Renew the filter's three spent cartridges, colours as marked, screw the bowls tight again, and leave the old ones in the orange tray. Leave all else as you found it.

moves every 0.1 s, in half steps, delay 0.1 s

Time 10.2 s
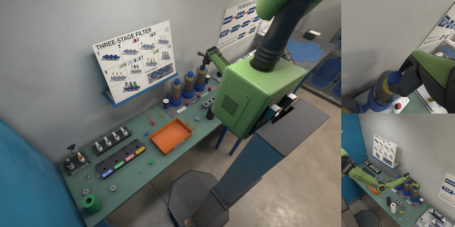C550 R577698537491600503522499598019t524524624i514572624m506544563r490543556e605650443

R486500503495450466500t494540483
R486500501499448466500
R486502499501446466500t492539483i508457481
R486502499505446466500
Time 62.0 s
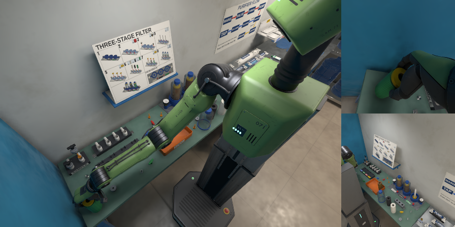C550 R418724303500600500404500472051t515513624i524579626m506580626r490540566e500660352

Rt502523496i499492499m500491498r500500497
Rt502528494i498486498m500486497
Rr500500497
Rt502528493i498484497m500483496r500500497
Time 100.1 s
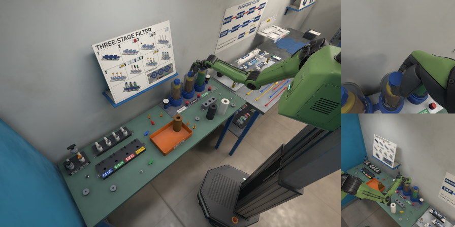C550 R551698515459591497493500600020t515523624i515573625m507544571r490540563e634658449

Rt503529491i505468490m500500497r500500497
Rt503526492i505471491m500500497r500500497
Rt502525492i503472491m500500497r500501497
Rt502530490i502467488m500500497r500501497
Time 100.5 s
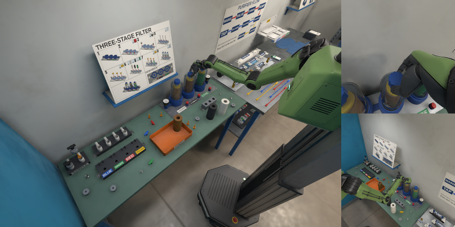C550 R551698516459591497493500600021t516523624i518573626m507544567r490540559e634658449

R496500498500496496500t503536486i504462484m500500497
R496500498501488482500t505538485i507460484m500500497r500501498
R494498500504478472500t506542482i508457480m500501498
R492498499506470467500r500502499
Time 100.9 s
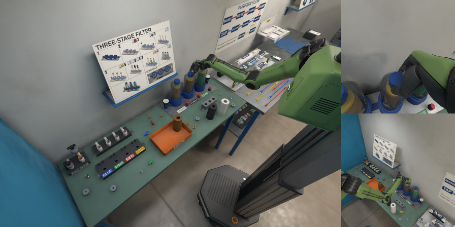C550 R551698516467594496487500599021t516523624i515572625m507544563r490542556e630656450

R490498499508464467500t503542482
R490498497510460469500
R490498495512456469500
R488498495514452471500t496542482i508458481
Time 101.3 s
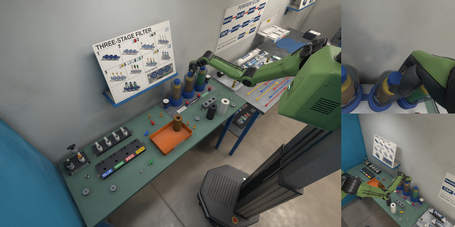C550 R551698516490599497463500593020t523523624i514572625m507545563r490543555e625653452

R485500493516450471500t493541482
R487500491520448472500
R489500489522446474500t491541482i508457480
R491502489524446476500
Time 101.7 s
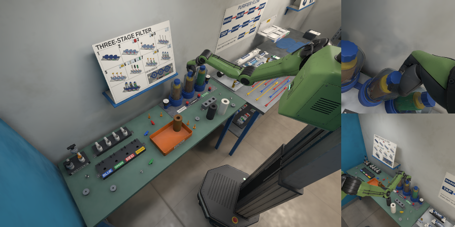C550 R551698516510599509433500574020t523524624i514572625m507545563r490543555e623652451

R493502490527448480500
R495502492529452482500
R498502494525460486500t500526492i504471491
R498502496515476491500t501505499i500495499
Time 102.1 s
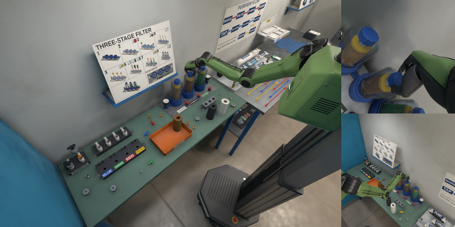C550 R550698515516593532412499547020t514523624i515572625m507545563r490543555e625655448

Rt502499500i500502500
Rt502499500i501503500
Rt502498499i501504500
Rt501494499i500506500m500499502r500499502
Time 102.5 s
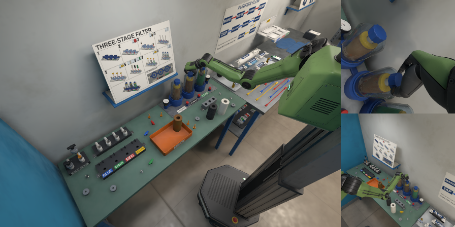C550 R550698515516591537409500540025t514520624i515575625m507545563r490543555e625656448

Rt501490499i500507500m500499505r500499505
Rt500493500i500503500m500498507r500499505
Rt500498501m500499507r500499505
Rm500500506r500499505
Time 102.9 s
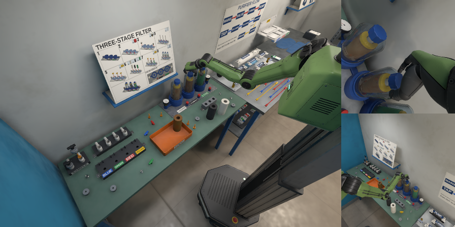C550 R550698515516591537409500540036t515511624i515581625m507543569r490542560e625656448

Rr500499504
Rt500501500r500499503
R500498502494508502500m500500501
R500498504483528509500
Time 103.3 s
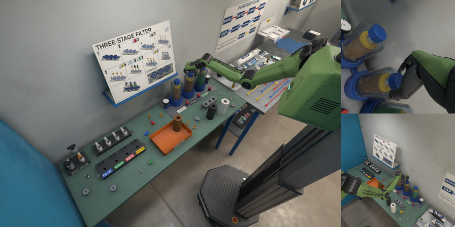C550 R550698515517591537409500541034t515513624i515581625m507543574r490541565e625655448

R500496506471546518500
R500498506470556522500
R502498506472558524500
R504498506474558528500
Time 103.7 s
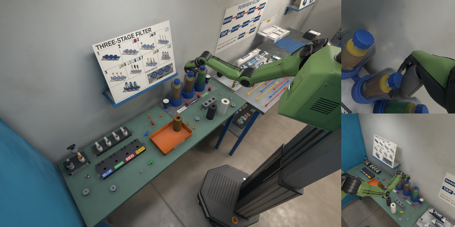C550 R550698515512598514427500569034t516513624i515581625m507543574r490540566e622652451

R508500499480550526500
R515500487489528515500
R516502473
R503500466500494500500
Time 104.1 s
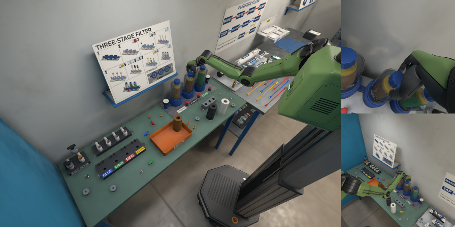C550 R551698513500600500450500586035t516513624i515583625m507543574r490540566e626654450

R495502460500490500500i500494500
R499500454500490500500i502488501
R513500455i502484501
R528500466500500498500i501480500
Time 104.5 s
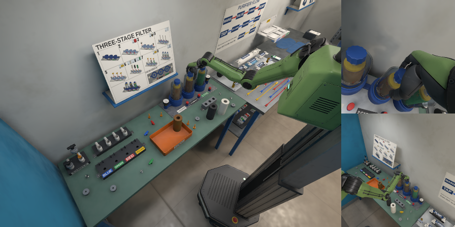C550 R550698507499600500445499584041t515513624i516593625m507543574r490540566e629658446

R539502485498506498500i499479500
R543502509498512498500i498484499
R536502529500514498500
R521506543500512498500i498501500
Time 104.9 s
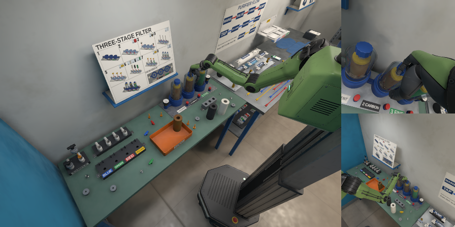C550 R557697504499600500449499586028t515513624i517568625m507543574r490540566e634659447

R505508544500510498500i497507501
R487506537i497513501
R472506530498500498500i498518502
R461506517500494498500i498521502
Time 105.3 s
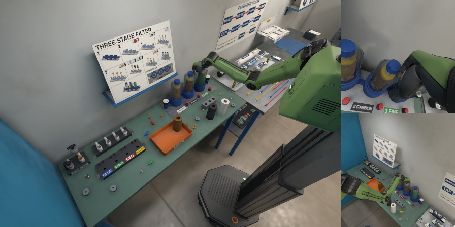C550 R559697511500600500454500589026t515513624i515564623m507543574r490540566e631656450

R452504496500488500500i499521501
R454502473500486500500i500513500
R471500458500486498500i502503500
R495496454500488500500i503497501
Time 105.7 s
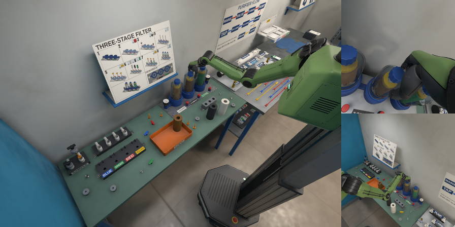C550 R551698511500600500448500586040t515513624i513592624m507543574r490540566e626656449

R513498459i502492501
R526500470500500500500i501487501
R535500485500504498500i499483501
R540500505500510498500i498482500
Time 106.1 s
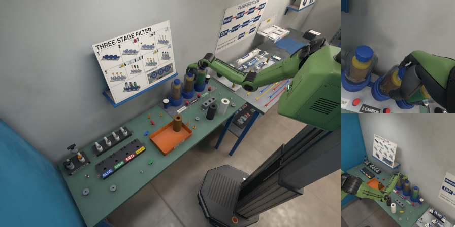C550 R552697503499600500445499584040t515513624i519592625m507543574r490540566e631659446

R542502525500514498500i497484499
R537504545500516498500i496492499
R520506555498512498500i496502500
R496508550498508498500i496511501
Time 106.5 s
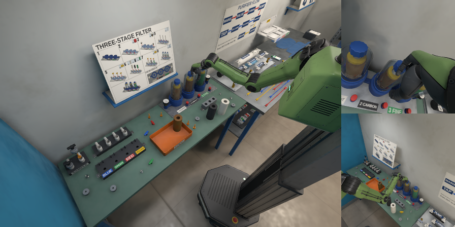C550 R559696507499600501452499588026t515513624i518564623m507543574r490540566e634658449

R478508534498502498500i496515502
R479504516i497516501
R486500503i498512501
Ri499508500
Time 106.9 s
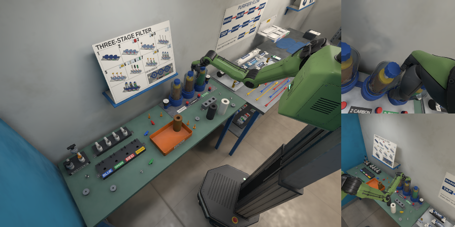C550 R557697513500600500455500589034t515513624i513580625m507543574r490540566e630656451

Ri500504500
Ri501501500
R494500500500498500500i502499500
R482500497500494500500i502498500
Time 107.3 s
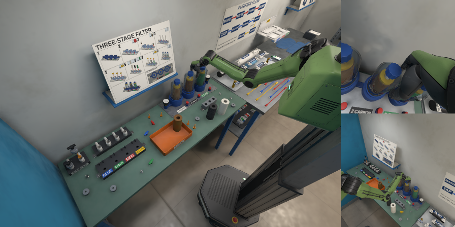C550 R556697513500600500454500589037t515513624i513585625m507543574r490540566e629656451

R473498492500492500500i502497500
R470498478500488500500i503496501
R475498466500488500500i503493501
R487498455500490500500i503489501
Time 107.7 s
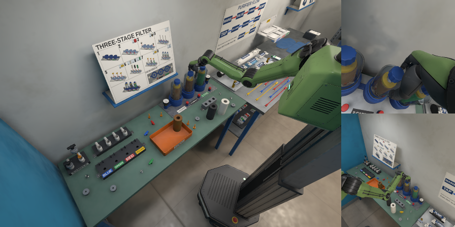C550 R552697512500600500449500586039t515513624i513590625m507543574r490540566e626655449

R503500454500492500500i502485500
R519500460i501482500
R534500475500502498500i500481499
R542500497500508498500i499485499
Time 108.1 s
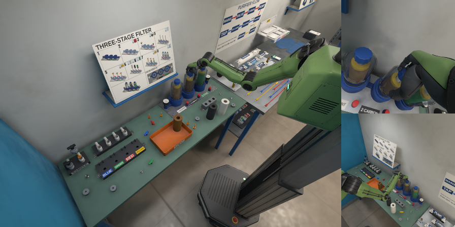C550 R552696504500600500445500583034t515513624i518581626m507543574r490540566e630659446

R539500507500510500500
R530504496i498500500
R525506492498506498500i498504500
R527500510498512498500i498507501
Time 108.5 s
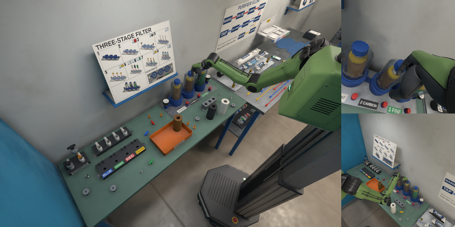C550 R559696503500600500449500586029t515513624i516571625m507543574r490540566e636661446

R525498536500516500500i499508501
R508498554500514500500
R486500561500510500500i500503500
R464500555500500500500i500502500
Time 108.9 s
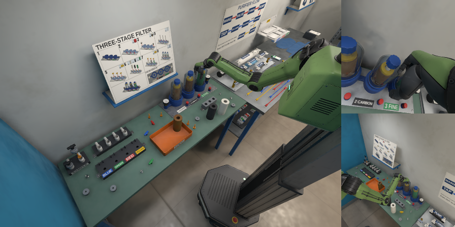C550 R562696511500600500458500591033t515513624i515579626m507543574r490540566e634657451

R453500536500492500500
R446498506500486500500
R457498491498494506500t500503500i500497500
R479498492493520519500t500508499i501492499m500500499r500500499
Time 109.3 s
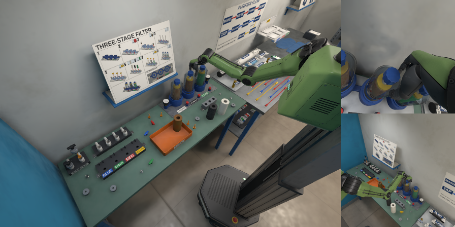C550 R552696516500600499453501588034t515513624i515580626m507543574r490540566e624652452

R500500498488540531500t500502500i500498500m499500500r500500501
R510502501489546535500r500500501
R510502501491542537500i500503500m500500501
R508502499493536539500
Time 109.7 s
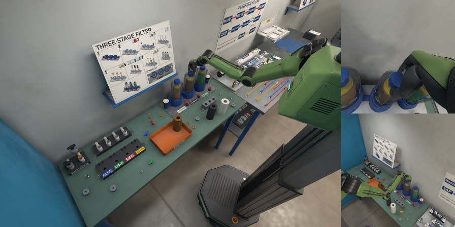C550 R551696515478597495477500597029t515516624i515577626m506543574r490540566e629655451

R506502498495532538500
R506502498497526538500
R506502498498518532500t500507500i500494500
R504502500499508518500t500502500i500497500
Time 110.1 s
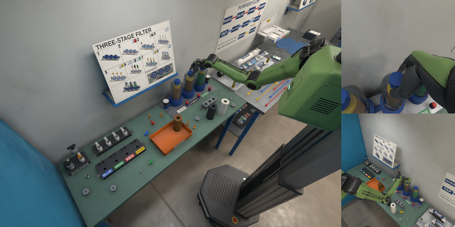C550 R551696515451587499499500600030t515516624i515578625m506543574r490540566e637659449

Rt500507499i500494499m500500499r500500499
Rt501511498i501489498m500500497r500500497
R500500498500500500500t501517497i502484497
Rm500500497r500500497
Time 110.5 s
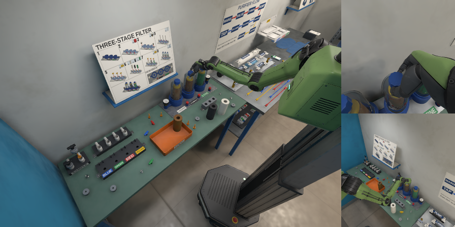C550 R551696515447585500501500600022t515521624i515573625m506543572r490541564e638660449

R498498498500496494500t501515497i502484497m500500497r500500497
R494498500500488476500i501483497m500500497r500500497
R492496501503478462500m500500497r500500497
R490496501505470458500t500516497m500500497r500500497
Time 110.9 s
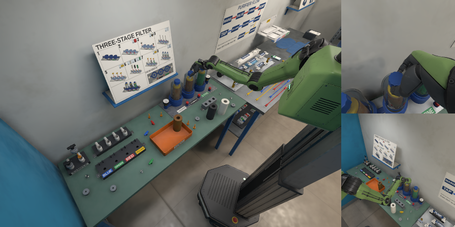C550 R551696516457590498495500600021t516522624i515573625m506543569r490541561e634658450

R490498499507462457500
R490498499509454457500m500500497r500501497
R492498499513446457500
R492500497519440458500
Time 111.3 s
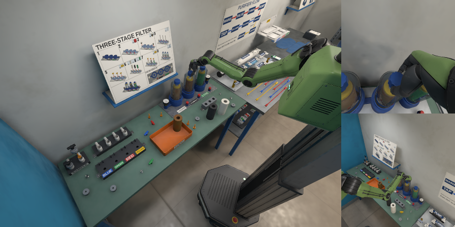C550 R550696516487599496467500594021t515522624i515573625m506544565r490541557e625653452

R492500495523436462500m500501498r500501499
R493502492526434466500
R495502492530434468500
R497502490534434471500
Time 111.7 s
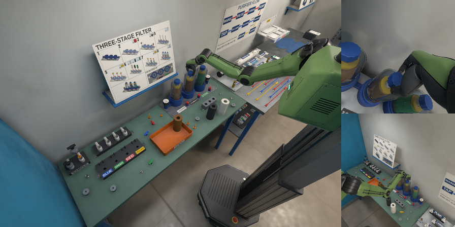C550 R550696515512598513428500569022t515522624i515573625m506544563r490542556e623652451

R499504490538436475500
R501504492541442481500
R504504494535454485500t500510498i501490498
R502502496520474493500t500502500i500498500
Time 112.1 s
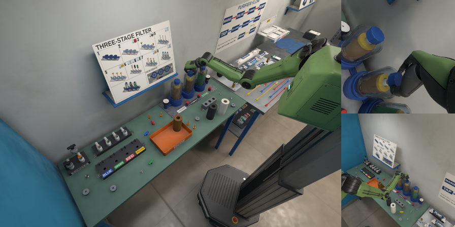C550 R550696515515588545405499532022t515522624i515573625m506545563r490542556e628657447

Rt500499500i500501500
Rt500498500i500502500
R500500500500500500500t500497500i500503500
Rt500495500i500504500m500500502r500499502
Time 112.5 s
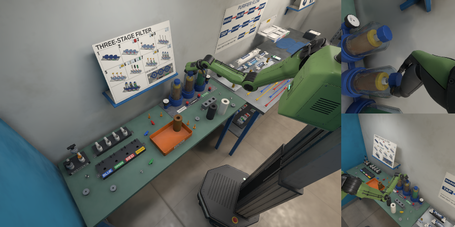C550 R550696515513585551403500525025t515519625i514575625m506545563r490542556e628658446

Rm500499506r500499505
Rm500498507r500499505
Rt500499500i501500500m500499507r500499506
Rm500500505r500499505
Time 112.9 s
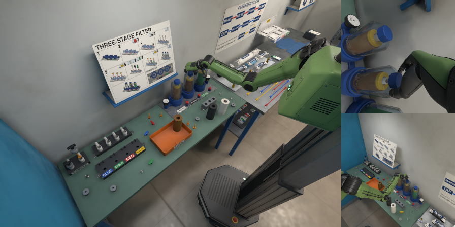C550 R550696515513585551403500525031t515515625i514579625m506543569r490541561e629658446

Rr500499504
Rm500501502
R500500502492510503500r500500501
R498500506475532510500
